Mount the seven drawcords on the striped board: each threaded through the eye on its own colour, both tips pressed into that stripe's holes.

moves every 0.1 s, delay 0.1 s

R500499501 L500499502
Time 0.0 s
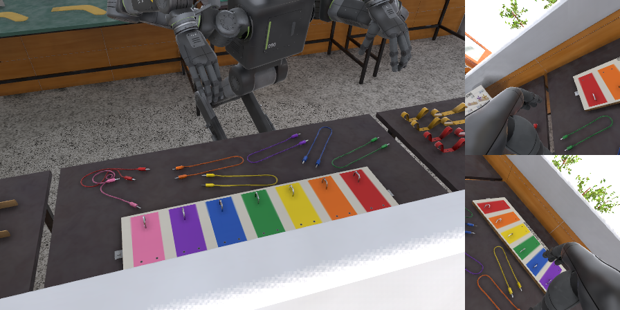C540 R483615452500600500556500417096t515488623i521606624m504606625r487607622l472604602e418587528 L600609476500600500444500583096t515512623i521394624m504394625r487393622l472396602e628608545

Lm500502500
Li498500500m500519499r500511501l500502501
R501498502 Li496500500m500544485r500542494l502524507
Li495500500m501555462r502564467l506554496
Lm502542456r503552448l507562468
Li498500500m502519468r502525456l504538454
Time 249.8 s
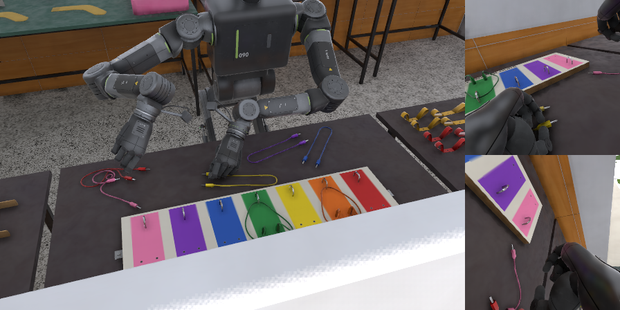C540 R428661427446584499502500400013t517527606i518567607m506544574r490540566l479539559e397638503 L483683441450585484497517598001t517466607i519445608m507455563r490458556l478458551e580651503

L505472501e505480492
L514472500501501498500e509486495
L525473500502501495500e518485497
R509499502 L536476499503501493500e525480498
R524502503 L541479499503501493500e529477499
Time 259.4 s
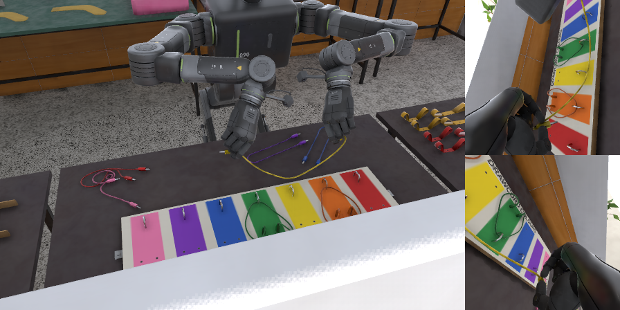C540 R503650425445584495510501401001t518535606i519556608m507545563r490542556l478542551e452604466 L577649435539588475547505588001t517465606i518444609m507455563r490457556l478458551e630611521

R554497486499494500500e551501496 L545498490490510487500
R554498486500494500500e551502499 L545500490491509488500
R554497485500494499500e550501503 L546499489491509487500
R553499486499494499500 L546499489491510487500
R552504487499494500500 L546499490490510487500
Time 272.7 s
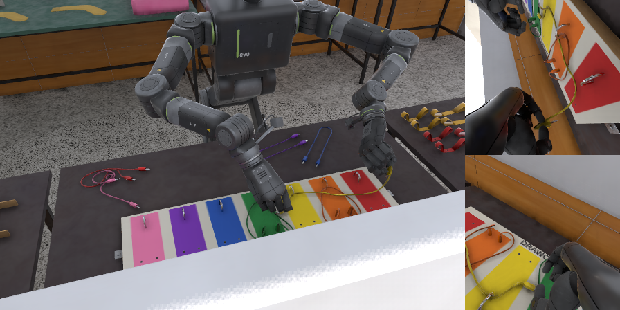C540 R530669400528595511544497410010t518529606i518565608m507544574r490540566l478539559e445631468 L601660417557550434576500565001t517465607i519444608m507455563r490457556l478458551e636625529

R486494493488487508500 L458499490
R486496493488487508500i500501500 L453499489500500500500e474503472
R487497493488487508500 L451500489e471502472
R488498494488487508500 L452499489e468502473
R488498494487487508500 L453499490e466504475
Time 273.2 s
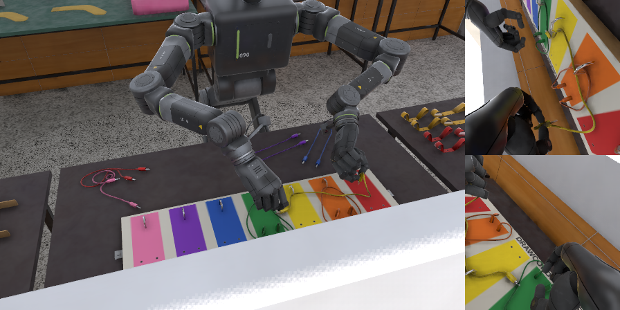C540 R523667396514599495564487425011t518529606i518566608m507544574r490540566l478539559e442629468 L580660411557550434576500565001t517465607i519444608m507455563r490457556l478458551e625627517

R488499495487487507500t500499500 L453499490e465504476
R488499495488487507500 L454501488e463504477
R489498494488487508500 L457502486e462504479
R489498494488487508500 L467506481e464505483
R489499495487487508500 L478512477e466507486
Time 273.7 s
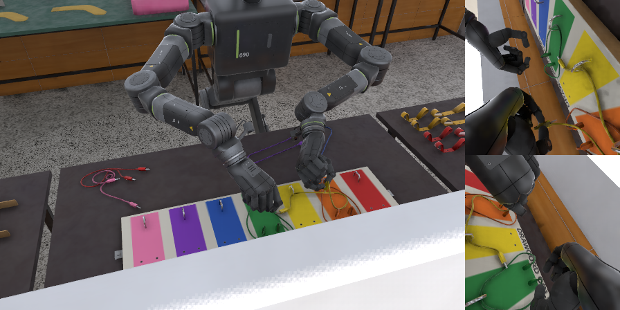C540 R517667391505597476581482445012t518528606i518566608m507544574r490540566l478539559e439628469 L557661404557550435576500565001t517465607i519444608m507455563r490457556l478458551e608628505

R489499495487487508500 L489516474e470508490
R489498495488487508500 L496518476e474509493
R489498495488487508500 L500520484e481510497
R489498495488487508500t500499500i500501500 L501520493
R488498494487487508500 L501513498
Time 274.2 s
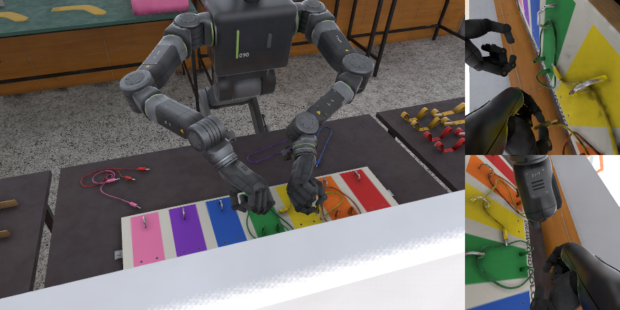C540 R510666387500589454595485471012t518528606i518566608m507544574r490540566l478539559e434629471 L553671393557550435576500565001t517465607i519444608m507455563r490457556l478458551e593633500

R488498494488487507500
R488498494488487507500 L501499501
R488498494488487508500
R488499495488488508500
R489499495489489507500
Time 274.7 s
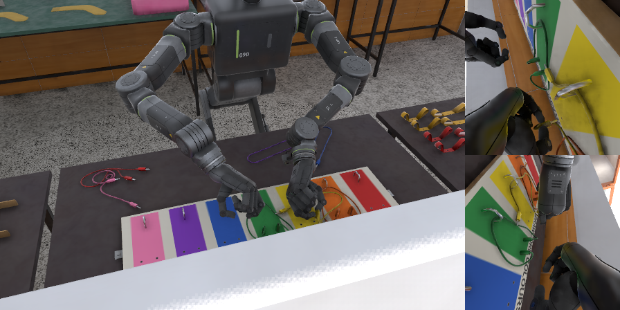C540 R504666382502577436600494495013t518527606i518567608m507544574r490540566l478539559e431631473 L553673392557550434576500565001t518465607i519444608m507455563r490457556l478458551e592634500

R491498496491491505500
R494498497493493504500
hold
hold
R500498501
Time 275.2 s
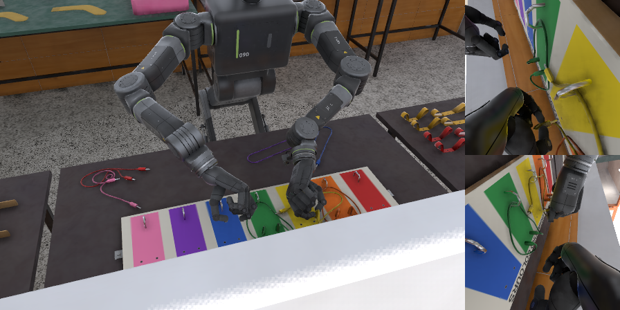C540 R501665380504571429600500506013t518527606i518567608m507544574r490540566l478539559e430632473 L553673392557550434576500565001t518465607i519444608m507455563r490457556l478458551e592634500

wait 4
R502498502 L501499502
hold
L502499501
hold
hold
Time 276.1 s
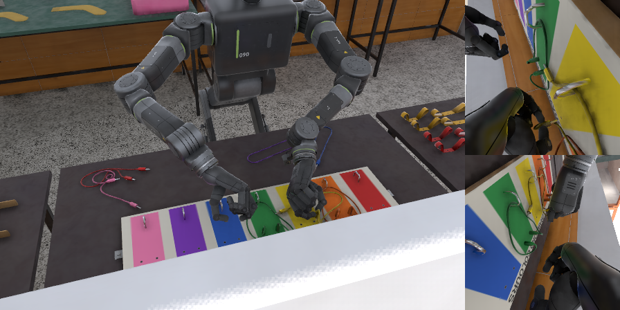C540 R501665380504571429600500505013t518527606i518567608m507544574r490540566l478539559e430632473 L553673392557550434576500565001t518465607i519444608m507455563r490457556l478458551e593634500

hold
L499502502501500500500
L498505503502500499500
L498507503
L499506502
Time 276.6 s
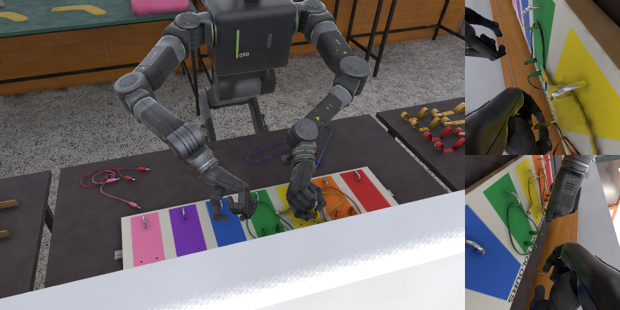C540 R501665380504571429600500505013t518527606i518567608m507544574r490540566l478539559e430632473 L553675393557551435576498565001t518465607i519444608m507455563r490457556l478458551e592635500

hold
hold
hold
L501500501
Lt501491495i501508495r500500501
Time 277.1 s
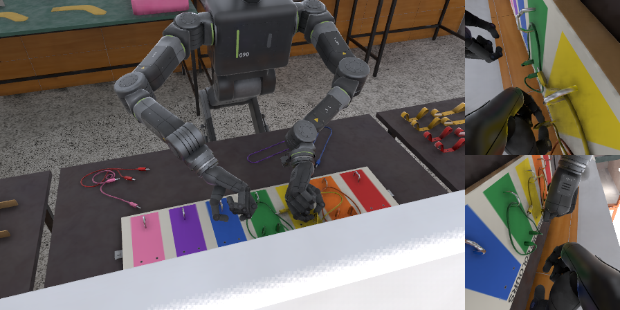C540 R501665380504571429600500505013t518527606i518567608m507544574r490540566l478539559e430632473 L553676393557551435576498565001t517465606i519444608m507455563r490457556l478458551e591635500

L501502502501500501500t502485491i503514491m500500501
L502504502t503479486i504519486
L502506502502500502500
L502506502502500502500t503478486i504520486r500500499
L502508503502500502500m500500499
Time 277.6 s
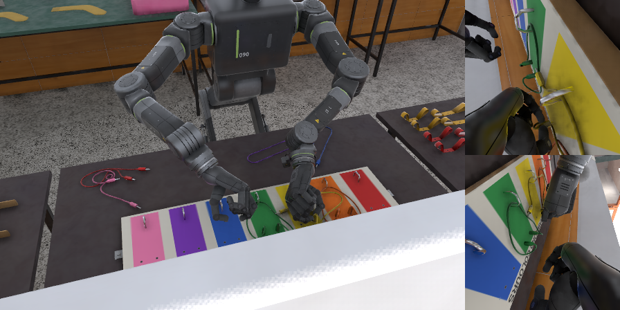C540 R501665380504571429600500505013t518527606i518567608m507544574r490540566l478539559e430632473 L553677393556553436576498565000t517465606i519444608m506455564r490457557l478458551e591636500

L503509503502500502500
hold
hold
L502505502i505521484
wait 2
L501501502
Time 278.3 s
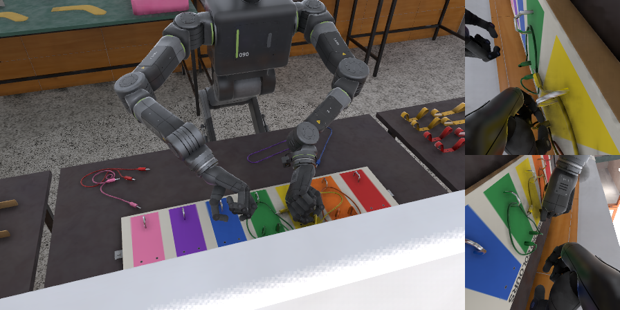C540 R501665380504571429600500505013t518527606i518567608m507544574r490540566l478539559e430632473 L553679393555555437576499565000t516464606i518444609m507455563r490457556l478458551e591636500

L500499502500500500500t503484490i504517489
L500498502t501494497i501506497
Lt500501500i500499500
L500498502t500502500
Lt500503500i500498500
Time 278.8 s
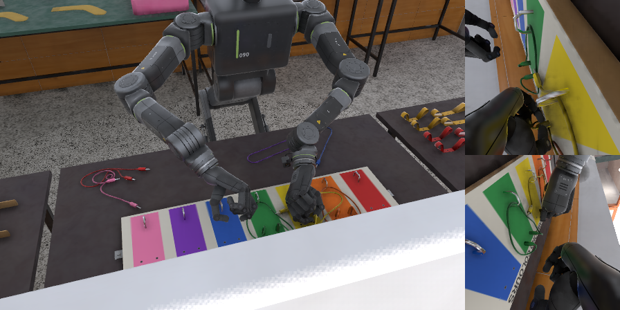C540 R501665380504571429600500506013t518527606i518567608m507544574r490540566l478539559e430632473 L553679393555555437576499565000t516465606i518443609m507455563r490457556l478458551e592636500

Lt500503500i500497500
Lt500506501i499493499m500501502r500501501l500501501
Lt501505500i499492499m500501505r500500503l500501504
Lt501503500i499495499m500502507r500501504l500501503
Lm500501507r500502507l501501505
